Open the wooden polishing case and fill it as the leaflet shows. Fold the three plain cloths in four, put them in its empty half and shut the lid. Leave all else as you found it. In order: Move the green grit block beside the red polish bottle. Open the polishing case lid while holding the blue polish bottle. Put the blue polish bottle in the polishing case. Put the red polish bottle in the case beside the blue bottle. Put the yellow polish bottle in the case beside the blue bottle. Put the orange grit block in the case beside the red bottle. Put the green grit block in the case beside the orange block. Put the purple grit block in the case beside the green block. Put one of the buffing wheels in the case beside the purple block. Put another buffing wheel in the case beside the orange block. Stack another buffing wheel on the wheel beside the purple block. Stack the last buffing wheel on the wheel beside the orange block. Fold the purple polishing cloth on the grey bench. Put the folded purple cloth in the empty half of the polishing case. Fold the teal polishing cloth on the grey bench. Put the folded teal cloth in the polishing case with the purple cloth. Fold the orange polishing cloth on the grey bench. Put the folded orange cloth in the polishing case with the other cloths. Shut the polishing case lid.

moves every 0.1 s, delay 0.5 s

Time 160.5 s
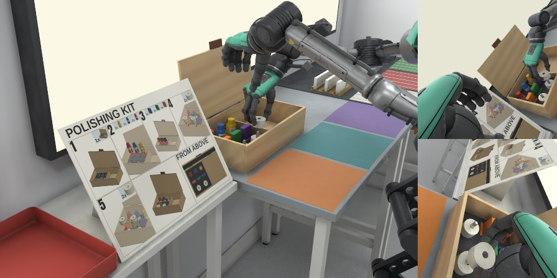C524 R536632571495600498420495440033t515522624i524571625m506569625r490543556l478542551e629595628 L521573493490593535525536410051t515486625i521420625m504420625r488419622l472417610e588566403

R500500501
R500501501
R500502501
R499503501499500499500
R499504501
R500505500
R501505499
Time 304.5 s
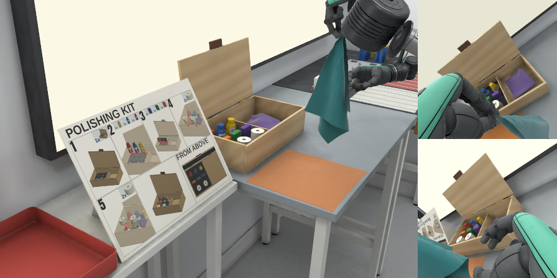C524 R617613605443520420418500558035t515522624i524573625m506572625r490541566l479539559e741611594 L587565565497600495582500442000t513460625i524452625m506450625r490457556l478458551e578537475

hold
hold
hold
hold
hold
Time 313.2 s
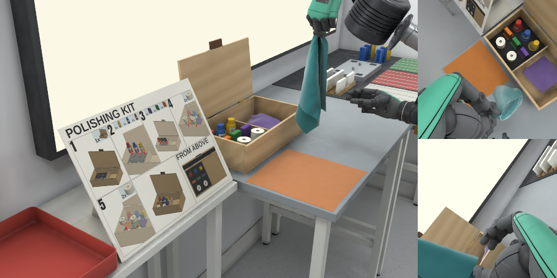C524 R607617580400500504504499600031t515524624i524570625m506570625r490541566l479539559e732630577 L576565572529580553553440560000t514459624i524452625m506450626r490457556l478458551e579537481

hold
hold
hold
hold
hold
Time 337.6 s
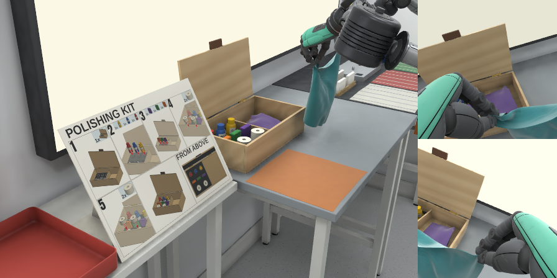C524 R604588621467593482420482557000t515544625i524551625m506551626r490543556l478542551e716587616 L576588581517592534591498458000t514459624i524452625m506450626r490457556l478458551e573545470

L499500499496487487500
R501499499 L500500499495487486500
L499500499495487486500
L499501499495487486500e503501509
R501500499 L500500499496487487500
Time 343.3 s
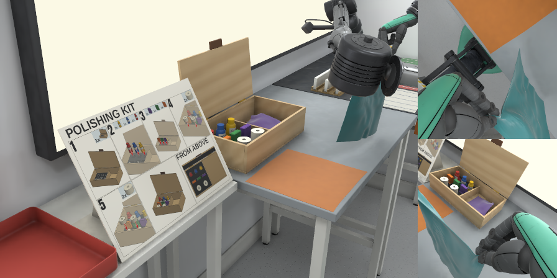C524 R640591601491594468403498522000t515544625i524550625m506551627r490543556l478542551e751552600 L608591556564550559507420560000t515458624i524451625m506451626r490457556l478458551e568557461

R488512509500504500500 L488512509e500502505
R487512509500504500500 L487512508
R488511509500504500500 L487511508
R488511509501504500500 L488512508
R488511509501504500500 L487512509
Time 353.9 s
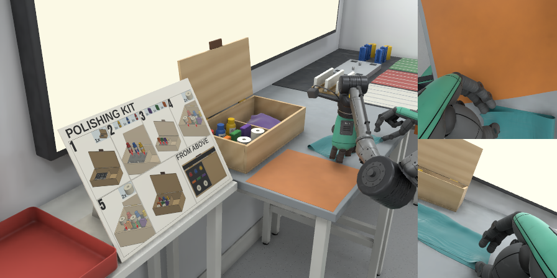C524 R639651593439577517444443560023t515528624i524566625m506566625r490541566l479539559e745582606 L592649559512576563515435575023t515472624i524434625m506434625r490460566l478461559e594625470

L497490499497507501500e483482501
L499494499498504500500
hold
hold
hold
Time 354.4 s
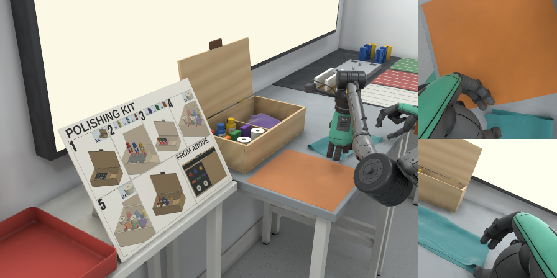C524 R640648593442580516443446561036t515522624i524572625m506572625r490541566l479539559e744577607 L590644557517579559522438576035t514478624i524428625m506428625r490460566l478461559e589620471

R501499503 L500497502499504501500t501502500i500499500m500499500e494494502
R502498507t500498500i500501500m500501500 L500494503497508502500t501503500i500498500m500498500e489486505
R503496511 L499490505495513503500t500504500i500496500m500496500e484477510
R503496515t500497500i500502500m500502500 L499488505494516503500t500502500i500498500m500498500e483472512
R504496516i500502500m500502500 L499488506494518503500t500504500i500497500m500497500e486474512
R504495517i500502500m500502500 L500491505495519503500m500498500e491479510
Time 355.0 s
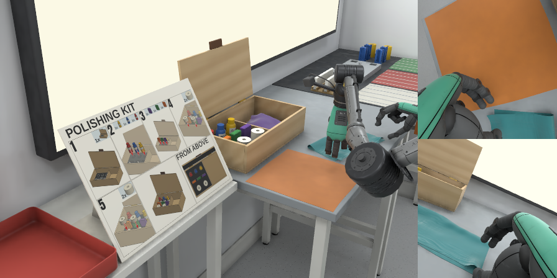C524 R640647593442580516443446561039t515520624i524574625m506574625r490541566l479539559e744577607 L590642557520581556528441576039t515480624i524426625m506426625r490460566l478461559e587617471

R503494517500499497500 L501494505497520503500e492482506
R501494518500498495500 L501497505499520502500t500501500e490481502
R498493519499498491500 L500499505499520502500e489479501
R495491521499497489500 L500499505499520501500e490478501
R494490521499496488500 L500498505500520501500e491478501
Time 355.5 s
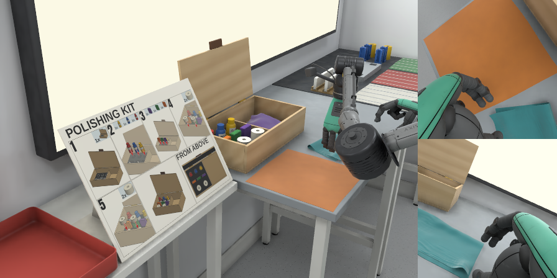C524 R642646600442580516443446561044t514517624i524576625m506576625r490541566l479539559e742568609 L590638559528586543548449571047t515484624i524422625m506422625r490460566l478461559e580605477

R495490521500496487500 L501498505500519501500e493480501
R495490521500496487500 L501498505500519502500e495485502
R494490521500496487500 L501498506500520502500
R494491521499496488500 L501499506499520502500
R494490521499496488500 L501499506499520502500
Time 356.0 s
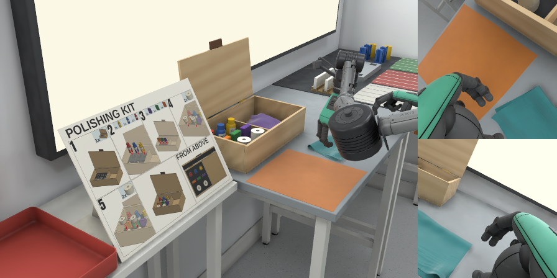C524 R642643609452587513434454560045t514517624i524577625m506577625r490541566l479539559e738552609 L591637561538588529571452551050t515486624i524421625m506421625r490460566l478461559e575595478

R495490521499496488500 L502498505500520502500
R495491519499496488500 L502499505500520502500
R495493516500497490500 L502499505500520502500
R496494512500498492500 L502499506499520501500
L502498506499520501500
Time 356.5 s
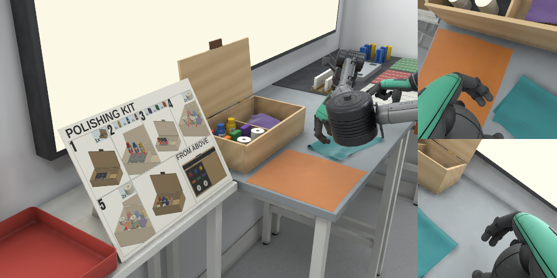C524 R639639621473596509421473554045t514517624i524577625m506577625r490541566l479539559e730537607 L592636563543589513587455522050t515486624i524421625m506421625r490460566l478461559e574590480

R499498502 L502498506500520502500
R500500500500500500500 L502498505500520502500e499493502
L503498505500519502500e499493503
L503499505500519502500e500494503
L503500505500520502500
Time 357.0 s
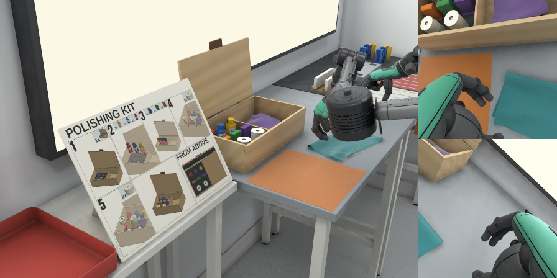C524 R638635628488599507415486550045t514517624i524577625m506577625r490541566l479539559e718526603 L592636565543590497590457491050t515486624i524421625m506421625r490460566l478461559e574588481

L503499506501520502500
R501500500 L504500507502520501500
L505500507503519501500
L505500507503519502500
L506500507504520502500
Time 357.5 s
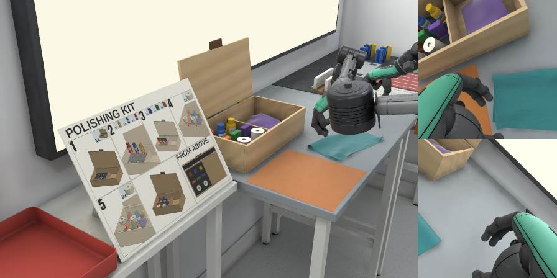C524 R638636628488599507415486550045t514517624i524577625m506577625r490541566l479539559e717526603 L593636567537592485584460464050t515486624i524421625m506421625r490460566l478461559e574585483

L506500507504520502500
L505500507503519501500
L505500507503519502500
L505500507503520502500e500497501
L505500507503520502500
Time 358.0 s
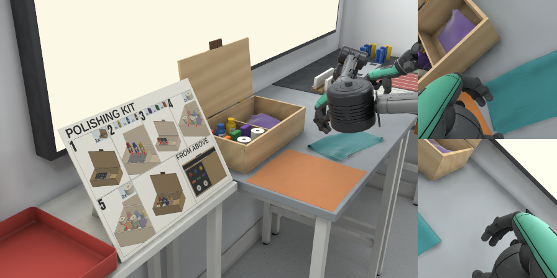C524 R638636628488599507415486550045t514517624i524577625m506577625r490541566l479539559e718526604 L596636571527593476565465433050t515486624i524421625m506421625r490460566l478461559e574585483

L505500507503519501500
L506501506503519501500
L506500506503520501500
L505500506503520502500
L505500506503520502500
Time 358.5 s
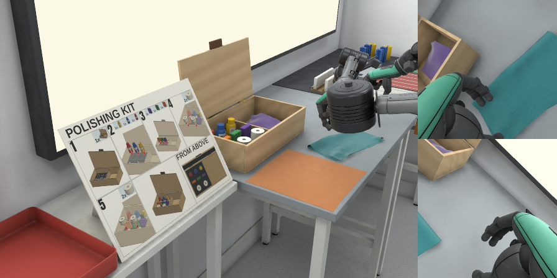C524 R638636628488599507415486550045t514517624i524577625m506577625r490541566l479539559e718526604 L598636574515595474539470413050t515486624i524421625m506421625r490460566l478461559e574585483

L505501506503519502500
L505500506503519501500
L505501506503519501500
L505502506504520500500
L505505507504520499500e501503502
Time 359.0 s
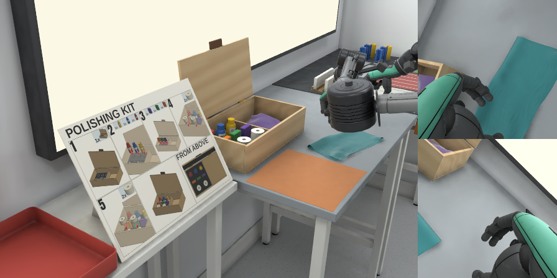C524 R638636628488599507415486550045t514517624i524577625m506577625r490541566l479539559e718526604 L600636578504597476508475403050t515486624i524421625m506421625r490460566l478461559e575586484

L505506507505519498500
L505507507505519498500
L506508507505519497500
L505508507505519497500
L505509507505519497500
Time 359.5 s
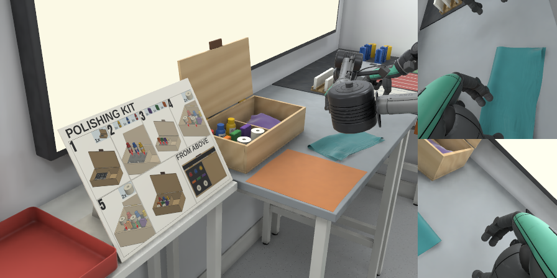C524 R638636628488599507415486550045t514517624i524577625m506577625r490541566l479539559e718526604 L602637581496598481479480404050t515486624i524421625m506421625r490460566l478461559e576587486

L505508507505519497500
L505508507505519497500
L505508507505519498500
L504507505504516498500
L504504504503512499500
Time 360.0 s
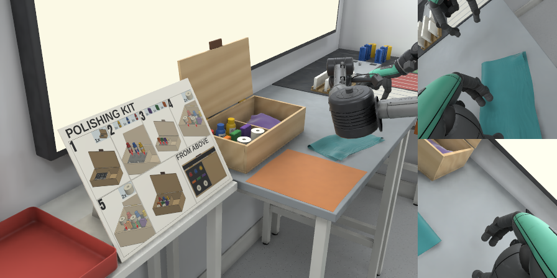C524 R638636628488599507415486550045t514517624i524577625m506577625r490541566l479539559e718526603 L604641585496599491448490415050t515486624i524421625m506421625r490460566l478461559e578592488

L502502502502506499500
hold
L499500499500500500500
hold
hold
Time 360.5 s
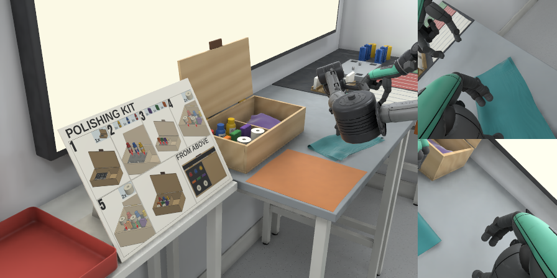C524 R638636628488599507415486550045t514517624i524577625m506577625r490541566l479539559e718526603 L607645588499600499425499434050t515486624i524421625m506421625r490460566l478461559e582596492

hold
L500502500
L500505500
L501509500
L501511500
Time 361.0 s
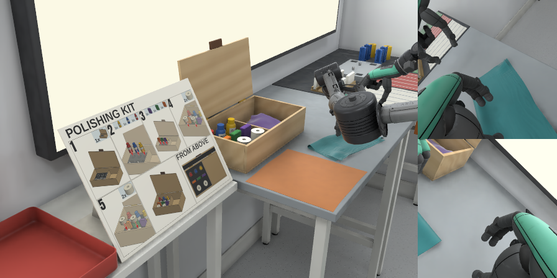C524 R638636628488599507415486550045t514517624i524577625m506577625r490541566l479539559e718526603 L607645589500600500422500437050t515486624i524421625m506421625r490460566l478461559e583596492

L501513500
L500512500
L500510500e501500501
L500507500
L500505500
L500505500
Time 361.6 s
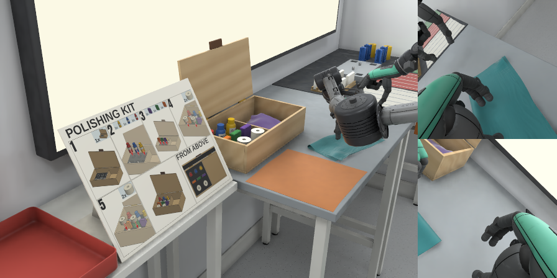C524 R638636628488599507415486550045t514517624i524577625m506577625r490541566l479539559e718526603 L607650589500600500422500437050t515486624i524421625m506421625r490460566l478461559e584598493

L500503500
L500502500
hold
L500502500
Li500499500
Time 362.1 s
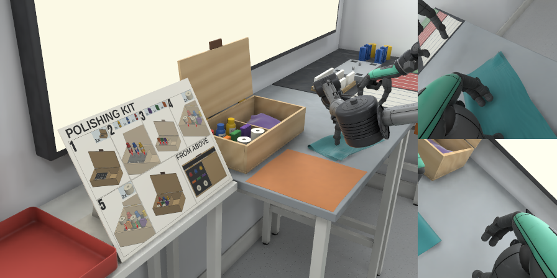C524 R638636628488599507415486550045t514517624i524577625m506577625r490541566l479539559e718526604 L607654589500600500422500437050t515486624i524421625m506421625r490460566l478461559e584599493

Lm500499500
hold
Lt500495500i500505500m500504500
L500502500
Lt500495500
Lt500495500i500505500m500504500
Lm500504500
Lt500496500i500504500m500504500
Lt500495500i500504500m500504500
Lt500495500i500504500m500504500
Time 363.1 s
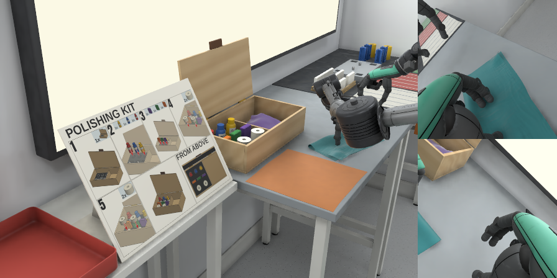C524 R638636628488599507415486550045t514517624i524577625m506577625r490541566l479539559e718526604 L608654589500600501422500437043t515483624i524425625m506425625r490460566l478461559e584599493

Lt500495500i500504500m500504500
Lt500495499i500504500m500504500
Lt500495499i500504500m500504500
Lt500495500i500504500m500504500
Li500504500m500504500
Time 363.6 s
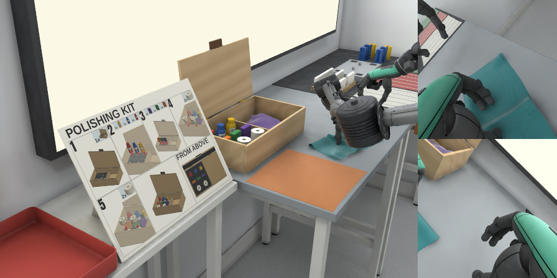C524 R638636628488599507415486550045t514517624i524577625m506577625r490541566l479539559e718526604 L608654589500600500422500437032t515477625i524430625m506430625r490460566l478461559e584599493

Lt500497500i500504500m500504500
Lt500496500i500504500m500505500
Lt500495500i500504500m500505500
Li499504500m500505500
Lt501494500i499504500m500505500
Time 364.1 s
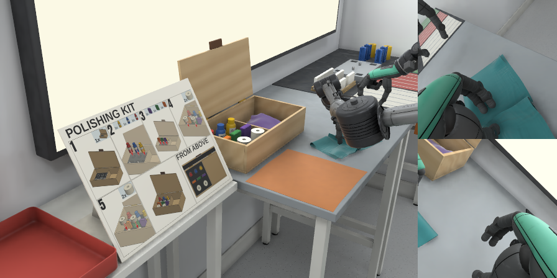C524 R638636628488599507415486550045t514517624i524577625m506577625r490541566l479539559e718526603 L608654589500600501422500437021t515472624i524436625m506436625r490460566l478461559e584599493

Lt501494500i500505500m500505500
Lt501493499i500505500m500505500
Lt500493499i500506500m500505500
Lt500496499i500506500m500505500
Lt500497499i499507499m500506499
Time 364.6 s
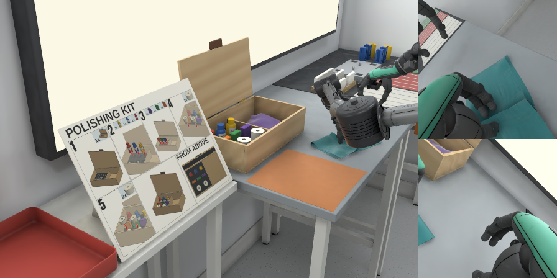C524 R638635628488599507415486550045t514517624i524577625m506577625r490541566l479539559e718526604 L608654589500600500422500437011t514468625i524440625m506443625r490460566l478461559e584599493

Li499508499m500505499
Lt500496499m500502499
Lt501489497m499504498r500500499
Lt502482494i498505497m499507496r500500497l501499498
Lt502478492i497507496m499509495
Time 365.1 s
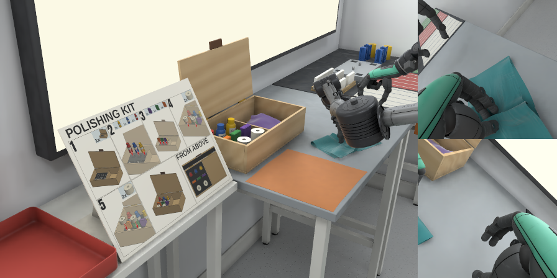C524 R638636628488599507415486550045t514517624i524577625m506577625r490541566l479539559e718526604 L608654589500600501422500437004t515467625i524446626m506448626r490460566l478461559e584599493

Lr500500497l501499497
Li498508497r500500497
Ll500500498
Lr500500497l500500498
Ll500500498
